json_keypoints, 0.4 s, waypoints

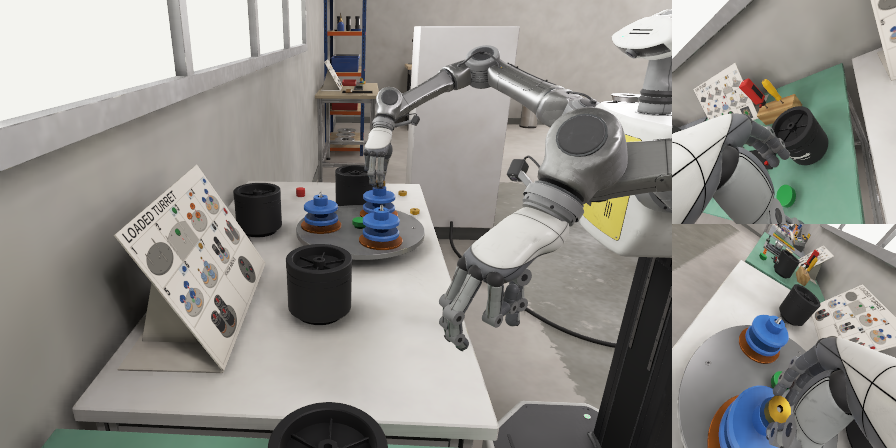R 605 -302 154, 0 0 -100, 34 94 0, 28, tips 15 28 134, 26 72 135, 6 72 136, -11 46 60. L 502 549 235, 0 0 -100, -84 -54 0, 71, tips 12 -8 134, 26 -94 135, 7 -94 136, -11 -44 71. Base. Camera 651 1054 568, 6 -92 -38, -100 -6 0
{"right": {"points": [604.8, -302.5, 274.1, 596.8, -325.1, 154.1, 613.2, -279.9, 154.1], "thumb": [14.8, 27.6, 134.1], "index": [26.0, 72.3, 135.3], "middle": [6.1, 71.5, 135.6], "ring": [-10.8, 46.4, 59.9]}, "left": {"points": [501.8, 548.7, 355.2, 463.7, 524.4, 235.2, 539.8, 573.6, 235.3], "thumb": [11.5, -7.5, 133.9], "index": [26.0, -94.3, 135.1], "middle": [6.9, -94.3, 135.6], "ring": [-10.7, -43.9, 70.8]}, "base": [0.0, 0.0, 0.000]}

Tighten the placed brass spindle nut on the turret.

{"right": {"points": [605.1, -303.2, 272.8, 618.6, -326.0, 152.8, 591.8, -280.3, 152.8], "thumb": [14.8, 26.0, 134.1], "index": [26.0, 75.1, 135.3], "middle": [6.1, 74.4, 134.6]}, "left": {"points": [502.3, 548.7, 355.0, 464.1, 524.3, 235.0, 540.4, 573.6, 235.0], "thumb": [11.4, -7.6, 133.8], "index": [26.0, -94.5, 135.1], "middle": [6.9, -94.4, 135.5], "ring": [-10.7, -44.0, 70.2]}}
